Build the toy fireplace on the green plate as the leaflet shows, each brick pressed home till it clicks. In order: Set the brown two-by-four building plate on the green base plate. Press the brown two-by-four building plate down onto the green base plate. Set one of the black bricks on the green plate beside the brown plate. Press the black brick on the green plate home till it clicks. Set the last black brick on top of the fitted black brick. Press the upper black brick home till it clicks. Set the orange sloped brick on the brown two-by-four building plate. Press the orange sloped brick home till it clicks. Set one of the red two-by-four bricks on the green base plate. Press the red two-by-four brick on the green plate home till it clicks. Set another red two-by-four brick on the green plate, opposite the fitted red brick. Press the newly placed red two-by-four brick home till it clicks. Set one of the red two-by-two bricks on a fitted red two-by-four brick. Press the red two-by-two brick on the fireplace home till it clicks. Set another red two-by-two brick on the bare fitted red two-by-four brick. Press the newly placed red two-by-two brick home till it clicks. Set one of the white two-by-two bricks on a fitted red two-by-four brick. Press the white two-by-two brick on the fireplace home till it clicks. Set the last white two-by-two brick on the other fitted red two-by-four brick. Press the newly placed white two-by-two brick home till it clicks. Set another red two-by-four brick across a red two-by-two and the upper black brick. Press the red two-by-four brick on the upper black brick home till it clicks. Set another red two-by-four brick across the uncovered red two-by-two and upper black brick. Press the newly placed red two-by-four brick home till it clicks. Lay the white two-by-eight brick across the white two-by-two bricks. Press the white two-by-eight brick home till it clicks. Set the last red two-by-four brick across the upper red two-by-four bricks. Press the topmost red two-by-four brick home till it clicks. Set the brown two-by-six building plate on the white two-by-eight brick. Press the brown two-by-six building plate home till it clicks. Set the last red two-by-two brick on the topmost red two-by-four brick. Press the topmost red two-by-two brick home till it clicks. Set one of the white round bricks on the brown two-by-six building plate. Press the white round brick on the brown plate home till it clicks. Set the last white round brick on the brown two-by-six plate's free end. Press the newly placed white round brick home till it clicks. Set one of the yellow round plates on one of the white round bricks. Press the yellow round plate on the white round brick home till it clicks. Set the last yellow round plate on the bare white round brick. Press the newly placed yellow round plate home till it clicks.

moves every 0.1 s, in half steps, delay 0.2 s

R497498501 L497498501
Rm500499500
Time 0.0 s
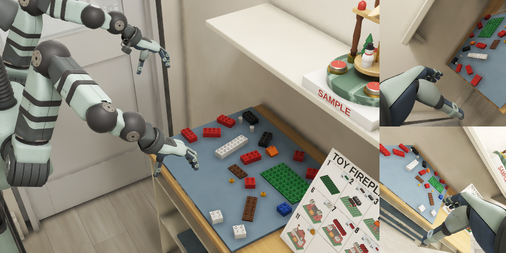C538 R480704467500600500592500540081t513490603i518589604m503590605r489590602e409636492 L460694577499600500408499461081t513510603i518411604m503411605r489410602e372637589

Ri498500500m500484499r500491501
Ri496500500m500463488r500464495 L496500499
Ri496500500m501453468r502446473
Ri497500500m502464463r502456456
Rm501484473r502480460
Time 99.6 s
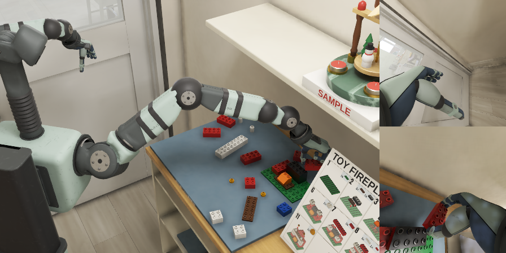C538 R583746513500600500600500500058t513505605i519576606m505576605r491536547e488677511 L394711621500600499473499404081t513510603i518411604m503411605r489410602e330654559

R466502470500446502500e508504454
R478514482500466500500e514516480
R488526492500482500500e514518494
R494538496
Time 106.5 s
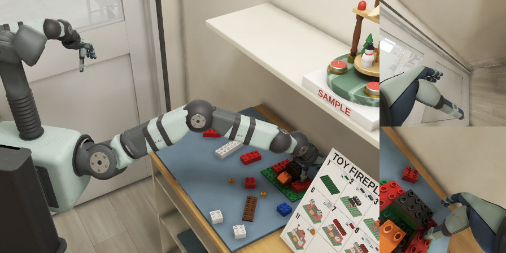C538 R584757511500600500588500548072t514498605i520582605m505582605r491534555e496686498 L394711621500600499473499404081t513510603i518411604m503411605r489410602e330654559

R498484498t499499500i500496500m500495500
R498464500t498499500i500492500m500492500
R494444508500506500500i500490500m500489500
R492434518500516500500t499499500i500489500m500489500
R488448538500534500500t500508501i500498500m500498500
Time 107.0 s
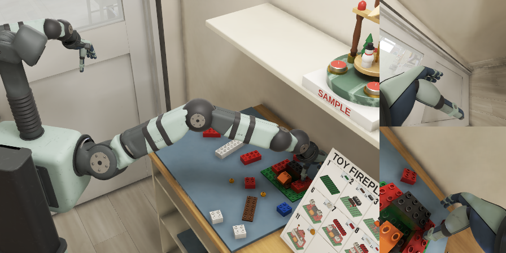C538 R584754511500600500588500548069t514497605i520578605m505578605r491534555e496685498 L394711621500600499473499404081t513510603i518411604m503411605r489410602e330654559

R485474560500550500500t500500499i501500500m500499500
R483498574500560500500t500502499i500498500m500498500
R483514580500566498500t500503499i500495500m500496500
R483528578500566498500t500508500i500496500
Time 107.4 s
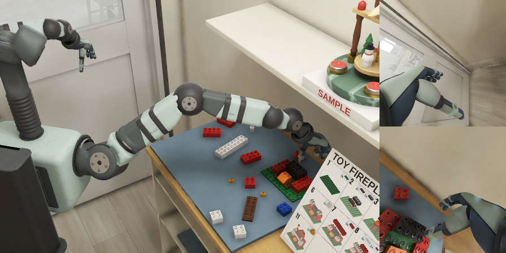C538 R582743519500600500597500525058t513500605i520571605m505571605r491534555e489676509 L394711621500600499473499404081t513510603i518411604m503411605r489410602e330654559

R483536572500560500500t500510500
R486532552500546500500t500506500
R490524532500530498500t500505500
R494512516500514498500t500508500i500496500m500496500
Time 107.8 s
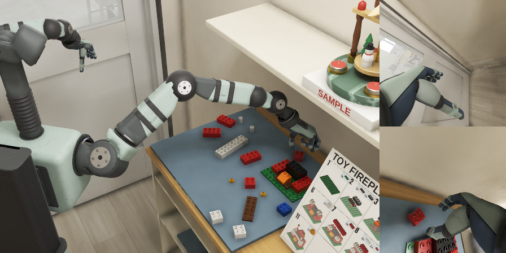C538 R579748534500600500598500483050t513504604i520567605m505567605r491534555e484681528 L394711621500600499473499404081t513510603i518411604m503411605r489410602e330654559

Rt501521497i499489499m500490498r500500498
Rt500501500i500501500m500501500r500500501
Ri500504500r500500501
Rt499491501m500506501r500500501
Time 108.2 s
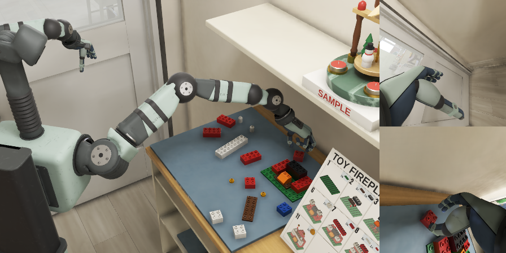C538 R578752541500600500593500464040t513513604i520565605m505565605r491534555e484685533 L394711621500600499473499404081t513510603i518411604m503411605r489410602e330654559

hold
R496514498
R496534496500502500500
R498538496
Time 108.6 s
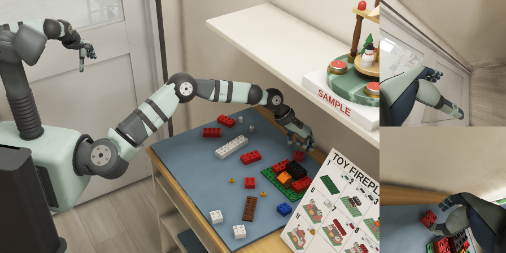C538 R578752541500600500593500464041t513513604i520566605m505567605r491534556e484685533 L394711621500600499473499404081t513510603i518411604m503411605r489410602e330654559

R498528498
R498512498
R496502498
hold
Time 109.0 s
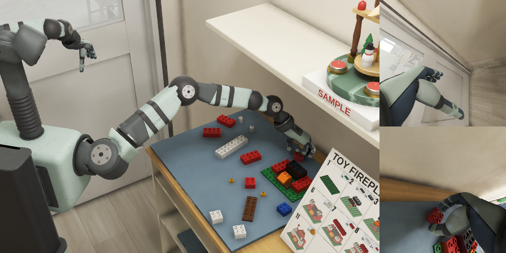C538 R578759541500600500593500463042t513512604i520567605m505567605r491534556e485689534 L394711621500600499473499404081t513510603i518411604m503411605r489410602e330654559

hold
Rt500502500i500499500m500499500
Rt500505500i500495500m500496500
Rt500508500i500492500m500492500
Rt500511500i500490500m500490500
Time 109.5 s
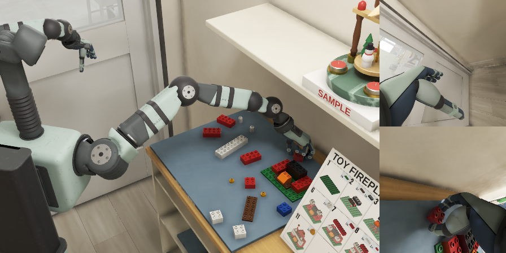C538 R578760541500600500593500463042t513512604i520567605m505567605r491534556e485689534 L394711621500600499473499404081t513510603i518411604m503411605r489410602e330654559

Rt500511500i500489500m500489500
Rt500504499i500498499m500499499
Rt501511497i499496498m500497498r500500498
Rt502519494i498493497m499494496
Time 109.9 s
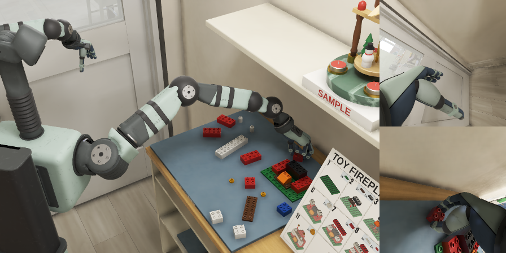C538 R578760541500600500593500463028t513519605i520559606m505560606r491534556e485689534 L394711621500600499473499404081t513510603i518411604m503411605r489410602e330654559

Rt502518495r500500497
R494486496500494500500t502518495i499489498m499490497
R490472492500486500500r500500498
R482452484500470500500r500500498
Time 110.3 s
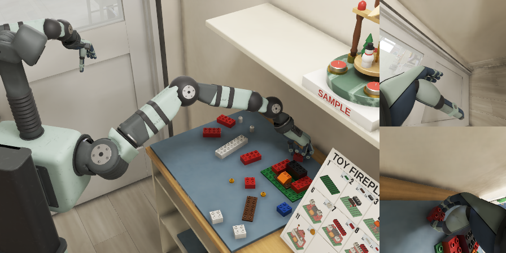C538 R578760541500600500593500463027t513520604i520560605m505560605r491534554e485689534 L394711621500600499473499404081t513510603i518411604m503411605r489410602e330654559

R476436476500456500500t501518495r500500498
R470430472500446500500e476434460
R468432470500440500500m500491497r500501498e478442454
R468458470500440502500
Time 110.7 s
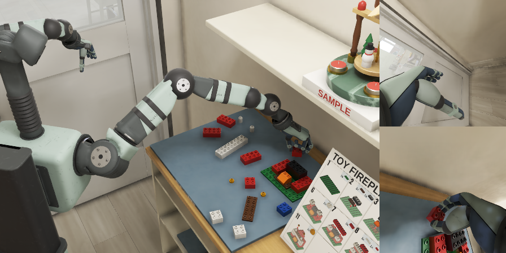C538 R575751538500600500599500484026t513520604i520559606m505559605r491534551e481678529 L394711621500600499473499404081t513510603i518411604m503411605r489410602e330654559

R468490470500440502500
R472522474500448502500r500501498
R478542480500458500500
R486544488500474500500
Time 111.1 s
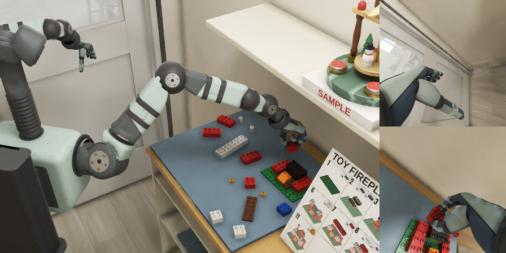C538 R568743532500600500596500529026t513520604i520559606m505559605r491535549e478668518 L394711621500600499473499404081t513510603i518411604m503411605r489410602e330654559

R492534492500488500500
R494518496
hold
hold
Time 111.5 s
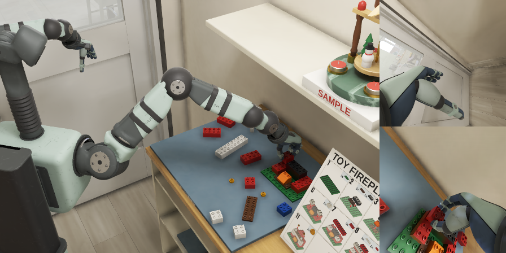C538 R565752529500600500587500549026t513520604i520559606m505559605r491535547e482670514 L394711621500600499473499404081t513510603i518411604m503411605r489410602e330654559

hold
R498500498502498502500
R498502496
R500502496
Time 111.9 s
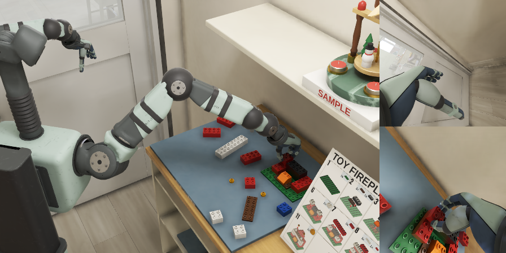C538 R565752529500600500587500549026t513520604i520559606m505559605r491535547e483671514 L394711621500600499473499404081t513510603i518411604m503411605r489410602e330654559

R502500498502500500500
R500502498
R500502498
R500504498
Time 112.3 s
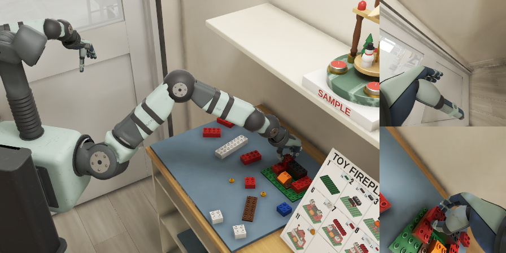C538 R565753529499600501586500550026t513520604i520559606m505559605r491535547e484671513 L394711621500600499473499404081t513510603i518411604m503411605r489410602e330654559

R500506500
hold
R500506498
hold
